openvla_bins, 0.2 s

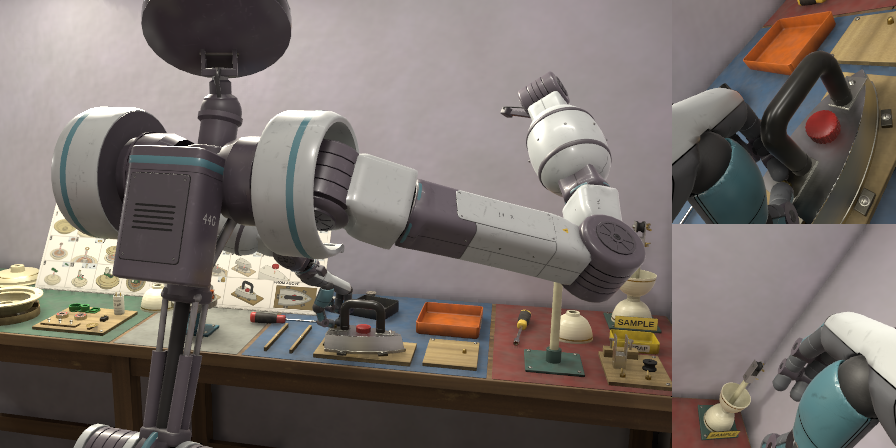R 562 -137 1665, 27 86 43, 68 -49 55, 46, tips 22 25 153, 34 91 155, 9 91 154. L -5 262 1815, -1 98 20, -72 13 -68, 0, tips 24 -45 134, 27 -68 136, 9 -56 79. Base. Camera 677, 0 -98 -20

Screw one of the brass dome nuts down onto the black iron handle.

128 128 128 128 128 128 99 128 128 128 128 128 128 128 128 128 128 127 128 128 125 128 0 126 148 140 124 110 141 128 128 128 128 128 128
